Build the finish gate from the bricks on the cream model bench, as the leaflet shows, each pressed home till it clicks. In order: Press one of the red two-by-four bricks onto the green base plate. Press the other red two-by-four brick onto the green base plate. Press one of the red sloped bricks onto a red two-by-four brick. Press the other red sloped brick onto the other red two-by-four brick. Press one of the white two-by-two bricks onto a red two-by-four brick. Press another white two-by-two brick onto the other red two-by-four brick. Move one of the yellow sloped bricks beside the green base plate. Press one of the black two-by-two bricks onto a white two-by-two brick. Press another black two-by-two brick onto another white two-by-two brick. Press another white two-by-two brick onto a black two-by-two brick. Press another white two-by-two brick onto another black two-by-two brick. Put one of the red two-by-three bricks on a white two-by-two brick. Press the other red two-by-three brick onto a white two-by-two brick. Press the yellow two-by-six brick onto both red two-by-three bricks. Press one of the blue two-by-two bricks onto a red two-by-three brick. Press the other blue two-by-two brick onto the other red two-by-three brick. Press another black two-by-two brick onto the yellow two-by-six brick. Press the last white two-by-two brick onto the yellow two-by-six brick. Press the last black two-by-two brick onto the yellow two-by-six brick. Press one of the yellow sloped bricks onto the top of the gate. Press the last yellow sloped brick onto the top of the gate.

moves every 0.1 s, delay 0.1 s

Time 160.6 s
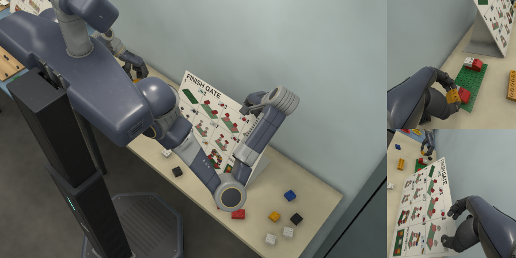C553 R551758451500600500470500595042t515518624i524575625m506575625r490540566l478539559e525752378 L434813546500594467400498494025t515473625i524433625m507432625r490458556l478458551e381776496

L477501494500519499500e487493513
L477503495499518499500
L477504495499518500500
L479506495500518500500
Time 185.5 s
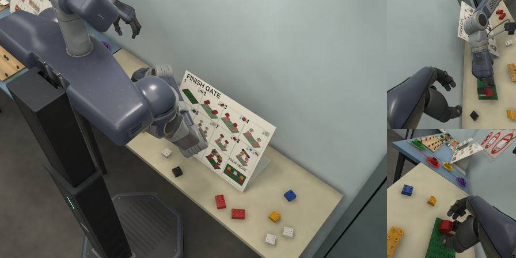C553 R443808523485598509438483576043t515518624i524575625m507576625r490540565l478539559e496775429 L432758559500600500402500522042t515482625i524425625m506425625r490459566l479461559e361751527

R498504449498504509500
R502506451498499502500l501500500
R506507452497494494500
R513509454496492490500
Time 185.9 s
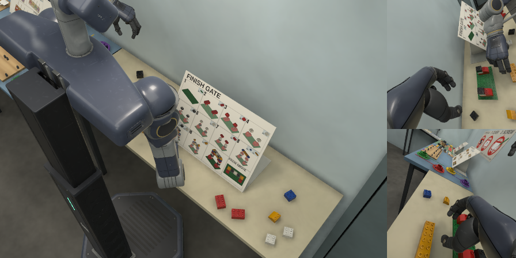C553 R443810505479598507440481578043t515518624i524575625m507576625r490540566l479539559e482780409 L432758559500600500402500522042t515482625i524425625m506425625r490459566l479461559e361751527

R520511455496492490500
R525512456497493491500
R529512458498493492500
R531512459498494494500
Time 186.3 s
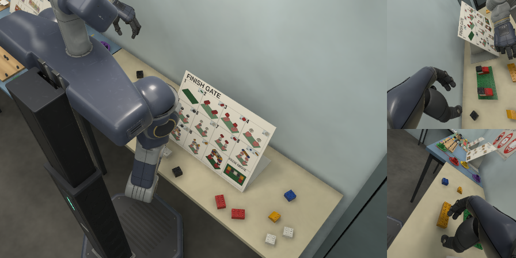C553 R453814486492600502431493572043t515518624i524575625m507576625r490540566l479539559e460777396 L432758559500600500402500522042t515482625i524425625m506425625r490459566l479461559e361751527

R532512462498495495500
R530511466498496496500e483493497
R527510471499497497500
R522508477499497497500
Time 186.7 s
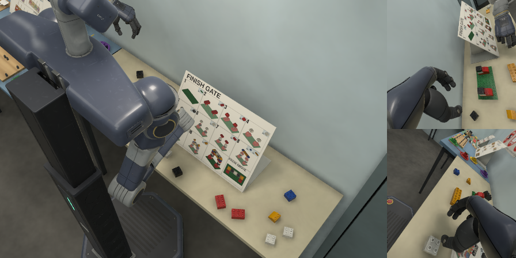C553 R469819469498600501426498568043t515518624i524575625m507576625r490540566l479539559e448772392 L432758559500600500402500522042t515482625i524425625m506425625r490459566l479461559e361751527

R517506483
R509503491
hold
R500500499
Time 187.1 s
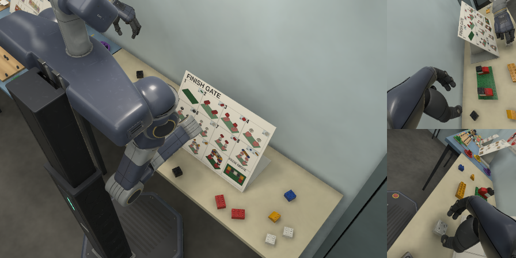C553 R473821465500600500425500566043t515518624i524575625m507576625r490540566l479539559e447772392 L432758559500600500402500522042t515482625i524425625m506425625r490459566l479461559e361751527

hold
R500501499
R499508498501499500500
R498515497
R499519498500499500500
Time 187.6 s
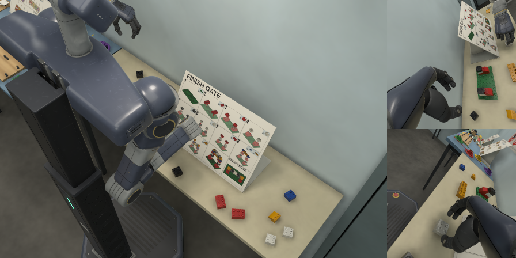C553 R473823465500600500424500565043t515518624i524575625m507576625r490540566l479539559e447772392 L432758559500600500402500522042t515482625i524425625m506425625r490459566l479461559e361751527

R500519499t500504500i500496500m500497500
R500516499t500505500m500496500
R500511499i500496500
R500505499t500504500i500496500m500496500
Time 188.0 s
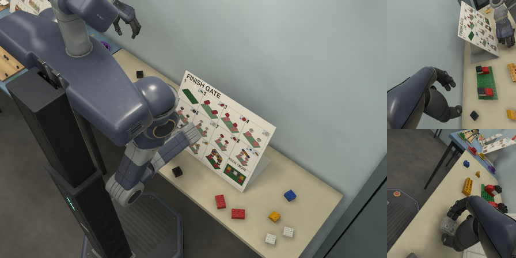C553 R473831465500600500424500565035t515522624i524571625m507572625r490540566l479539559e447772392 L432758559500600500402500522042t515482625i524425625m506425625r490459566l479461559e361751527

Ri500496500
R500500498t500503500i500496500m500496500
Rt500503500i500496500m500496501
R500497499t500499500i500501500m500496501
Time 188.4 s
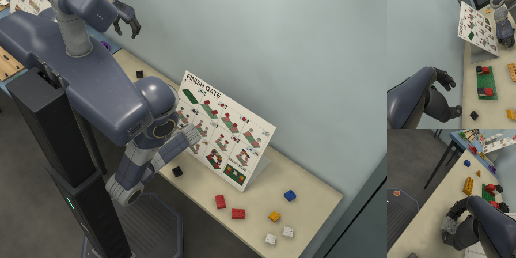C553 R473832464500600500424500565030t515524624i524568625m507569625r490540566l479539559e447772392 L432758559500600500402500522042t515482625i524425625m506425625r490459566l479461559e361751527

R500493499t500506499i499497499m500499499
R500487499t502519495i498492498m499494497r500500498l500500498
R499483501t503530490i498486496m499489495r500500497
R496484509500499500500t503531489i498484495m499486494r500500497l501500497
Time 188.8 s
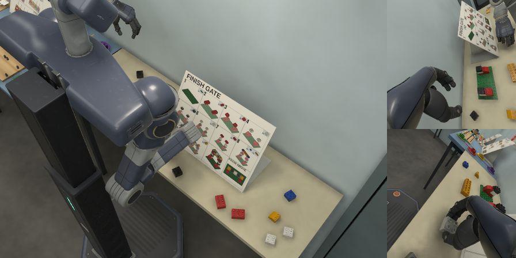C553 R472827465500600500424500565026t515526624i523567625m506568625r490540564l479539558e447772392 L432758559500600500402500522042t515482625i524425625m506425625r490459566l479461559e361751527

R493487520499498499500i498482495m499485494r500500497
R491486532r500500497l501500498
R489483541499499499500t503530489i498483495r500500497l500500498
R487482545499498499500r500500497l500500498
